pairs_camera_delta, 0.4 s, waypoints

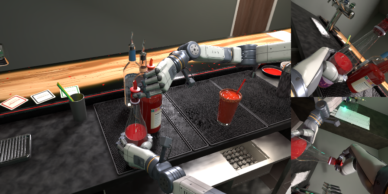R -27 -15 681, -93 35 10, 9 50 -86, 6, tips 15 32 124, 16 60 125, 7 45 62, -10 43 56, -22 41 51. L -31 138 789, 1 -35 94, 100 1 -1, 69, tips 15 -7 124, 22 -91 126, 4 -90 126, -13 -92 122, -28 -90 109. Camera 682, 0 -83 -56

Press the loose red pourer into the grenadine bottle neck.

R: position x=+2 y=+1 z=-1 rotation rx=-0.5 ry=-1.3 rz=+1.4 grip=-6 thumb thumb_x=+5 thumb_y=+16 thumb_z=-5 index index_x=+2 index_y=-16 index_z=-6 middle middle_x=+0 middle_y=+0 middle_z=+0 ring ring_x=+0 ring_y=+1 ring_z=+0 little little_x=+1 little_y=-1 little_z=+1 | L: position x=+0 y=+0 z=+0 rotation rx=+0.0 ry=+0.1 rz=-0.2 grip=-15 thumb thumb_x=+0 thumb_y=-17 thumb_z=-1 index index_x=+0 index_y=+1 index_z=+0 middle middle_x=+1 middle_y=+10 middle_z=+0 ring ring_x=+1 ring_y=+5 ring_z=+0 little little_x=+0 little_y=+1 little_z=+0
